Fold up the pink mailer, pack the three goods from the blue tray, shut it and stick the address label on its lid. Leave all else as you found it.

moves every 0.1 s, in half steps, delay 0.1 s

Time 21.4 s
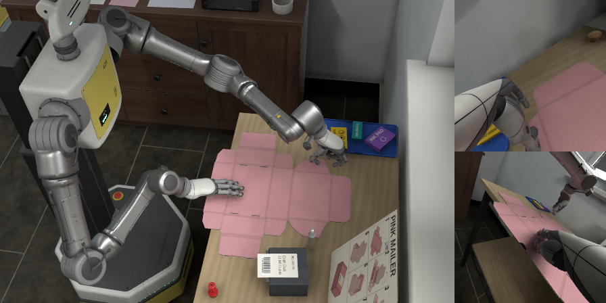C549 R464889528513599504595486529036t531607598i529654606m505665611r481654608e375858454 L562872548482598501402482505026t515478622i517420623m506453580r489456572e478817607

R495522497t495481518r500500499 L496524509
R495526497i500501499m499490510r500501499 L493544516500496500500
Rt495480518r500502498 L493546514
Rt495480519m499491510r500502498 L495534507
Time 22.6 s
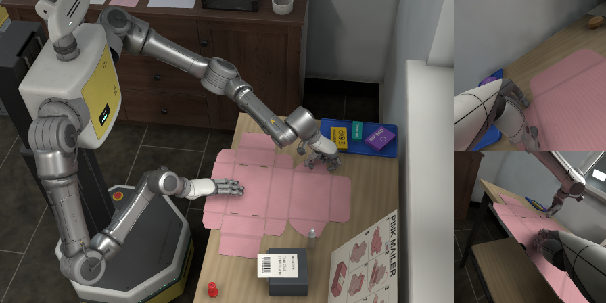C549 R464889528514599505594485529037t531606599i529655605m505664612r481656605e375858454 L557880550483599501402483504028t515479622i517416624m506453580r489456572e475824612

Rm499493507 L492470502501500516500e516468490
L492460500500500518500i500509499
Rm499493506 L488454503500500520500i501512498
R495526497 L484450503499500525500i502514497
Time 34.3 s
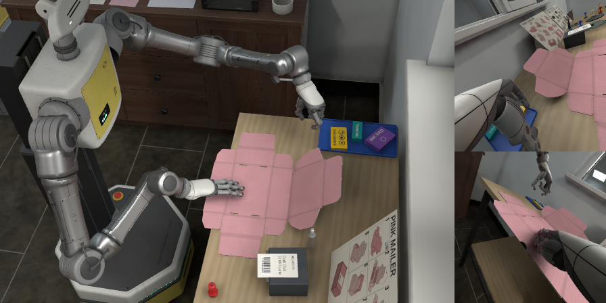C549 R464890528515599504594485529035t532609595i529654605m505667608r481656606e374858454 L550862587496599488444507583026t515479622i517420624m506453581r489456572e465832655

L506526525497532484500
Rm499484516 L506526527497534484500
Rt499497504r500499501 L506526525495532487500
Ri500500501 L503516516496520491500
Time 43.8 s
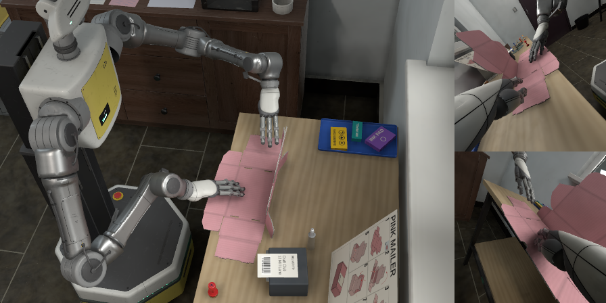C549 R464889526512599505593487534037t531607599i529654605m503665611r481656606e377854450 L515878600501600494504506600039t530396601i529345605m505335610r481344606e447837677

Rt496483516
Rm508489510
Rt496483516
Rt496483517m508490509 L499498496
hold
Rt496486514 L500500498
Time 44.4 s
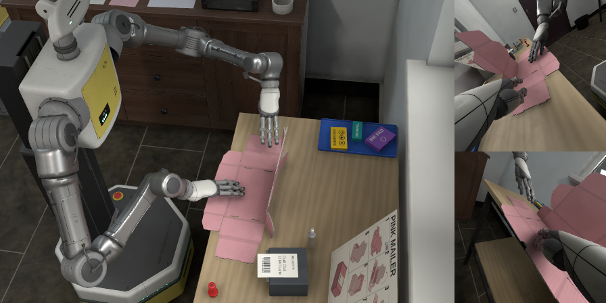C549 R464888526512599505593487534037t531606599i529655605m505664611r481657605e377854450 L515878599501600494504506600039t530396601i529345605m505335610r481344606e447837676

Rt495482517m507491509 L500500500
hold
R496514499t495481518m506491509 L502500491500504498500
R498500500 L508504470500510500500
R502486500m506492508 L509508449500516500500
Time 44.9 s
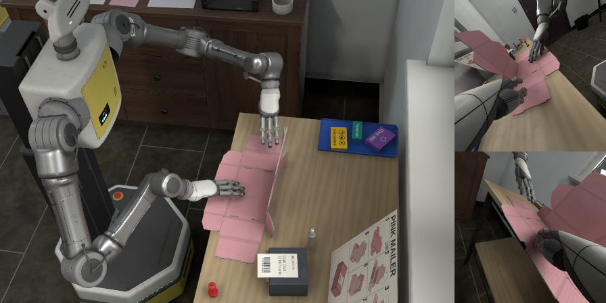C549 R464888526511599505593488534038t531605601i529655605m506664612r481657605e378854450 L515878598501600494506506600039t530396601i529345605m505335610r481344606e449837674

R504476501t496483515 L503508440500514500500
R495468503495502513500m502495505 L495506440500510500500
R467460509493508522500t497488509m497503497 L487504439
R441458513491514526500t500502498m494507493 L485506442
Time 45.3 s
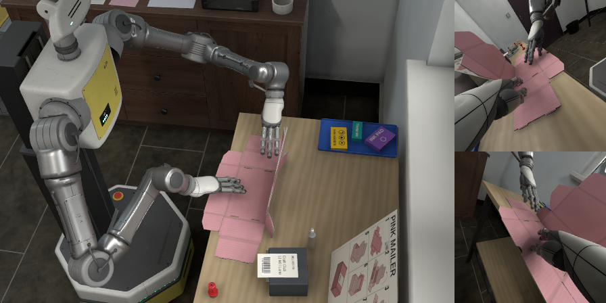C549 R464882527505600502594495533050t526589616i529655605m511656620r481657605e385853450 L516880586500600494515506599039t530396601i529345605m505335610r481344606e454838666

R423464515491516523500t503513489m495507492 L483506442
R419480516494516511500t504515487m497506494e489520523 L483506440
R426508516500510490500t503511490 L483506440
R434528515505506474500t501505494 L483506440
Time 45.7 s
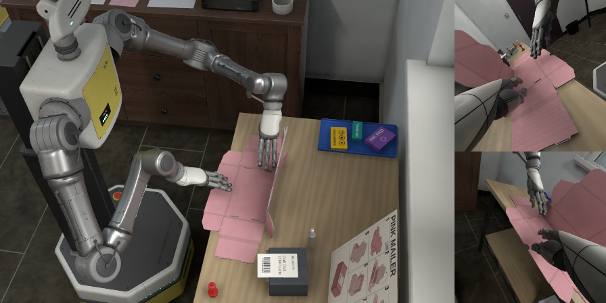C549 R451877529493600499597507523045t529598608i529655605m506664612r481657605e385856454 L513881576500600494515506599039t530396601i529345605m505335610r481344606e455841660

R437538514507504466500t501503496 L481506441e503518456
R439544513508502463500 L483506442
R444550514508502463500t501503497m500500499 L484510446
R452560513507502468500e382484503 L488514456
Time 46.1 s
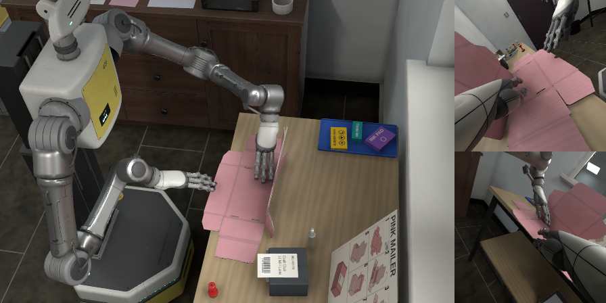C549 R438885532519598503596481519040t530604601i529655604m505666610r481657605e352858455 L509883562500600494515506599039t530396601i529345605m505335610r481344606e456844650

R469570509505500476500m499500500 L491522469
R493574504503498487500t500499501 L494524483
R516566497503498493500 L499524494
R533546493m500499500 L498524500
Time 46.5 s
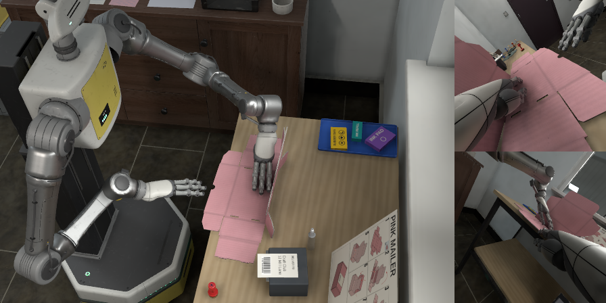C549 R434897534532594506593467518038t531606600i529655604m504666610r481657605e342856456 L508887556500600494515506599040t530396601i529345605m505334609r481344606e456846647

R550518487500500502500 L498528502t499502503
R550490487499500504500e558504485 L498530502t499502504m499502503r500499499
R529460492499500506500e551498481 L496526501
R507440496498500509500e539496481 Lt498506508r500501500
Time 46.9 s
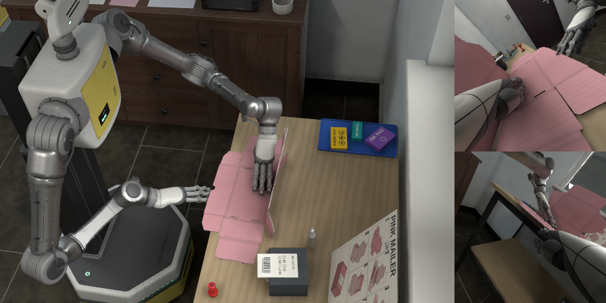C549 R443901532532595506593468519039t530605601i529655604m504665610r481657605e351857454 L508890556500599489515511598037t532390593i529343602m505330604r481341603e454847647

R502430498498500511500e538496486 Lt498506508i500503504m499505507r500501501
R507430496498500511500e549498489 Lt497509512m499506508r500501501
R519430494498500511500m501503498e561498491 L496516501t498508511i500504505r500504504
R531434491496500511500e574498492 Lt497509512m498507509
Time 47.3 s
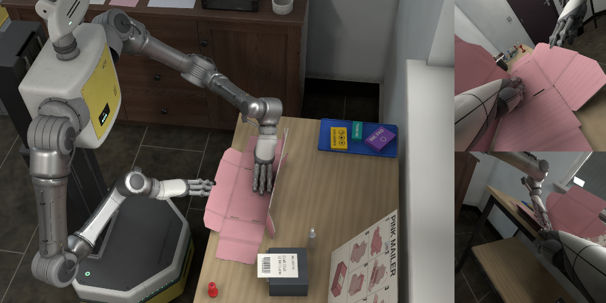C549 R444888531523597505595476519038t530605601i529655605m504663612r481655607e360856452 L508890556499599488514512598037t532390593i529343602m505330605r481341602e454848647

R543442489496500509500r499502497e583494494 Lt497510513m498507509r500504504
R553454488495500507500m500503496 Li500504504m499507509
R563472486m500505494r499504495 Lt497511513i500504504m499507508
R564490484498500500500m499507491r499507492 Lt496514515i500504504m499508509
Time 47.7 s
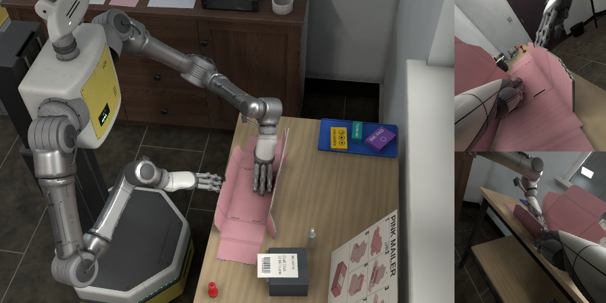C549 R452878528515599503597485519037t530605601i529655604m506662615r482652610e376855450 L508890555500599487514513598036t532390594i529345604m504331607r481343604e454848647

R558510485m499504495r499507492 Lt496515517m499509510r501502503
R546524488m498504495r499504496 Lt496513515m499508508r501502503
R533534491m497504496r500499501 Lt496513515i501503504m500510509
R523538493r500497503e500498500 Lm500508507
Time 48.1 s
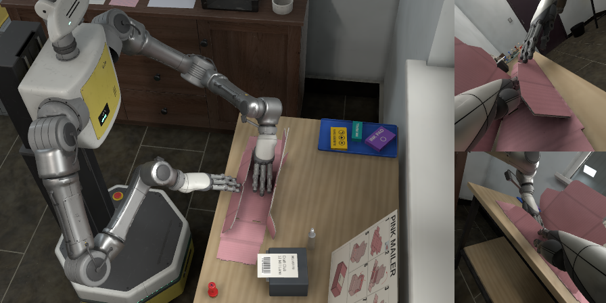C549 R463881526515599503597484520039t530605601i529655604m507666609r480659602e380854450 L508889555500599487514513598036t531393596i528346606m504333609r481345607e454848647

R517540494m496502498r500498503e498500500 Li501502502m500508507
R515540495m496499500r500499502 Lt496514516m501508507
Rm495498502r500497504 Lt496514516i501501501m501509507r501500500
R507510494501496512500m494496504r500497503 Lt496514515i502501501m502509508
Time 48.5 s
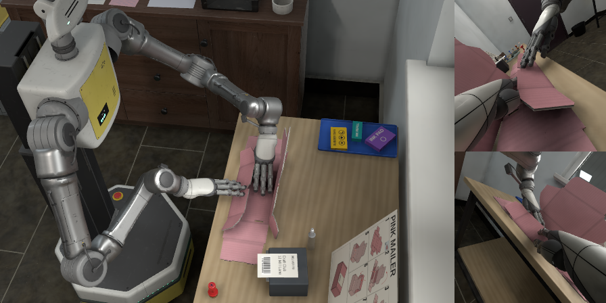C549 R465886525521598503596479520042t530605601i529655604m507671603r481660601e377854450 L508889555499599487513513598037t531393597i528346606m503334608r481345607e454847646

R496482482499482515500m494498503r500497504 Lt497512514m502509509
R488460474499470515500m494497503r500495506 Li502501501m502508509r501500500
R481452471501464512500m495498503r501495506
R481454471502462510500m499495505r500497503 L493524506t497511513m503509510
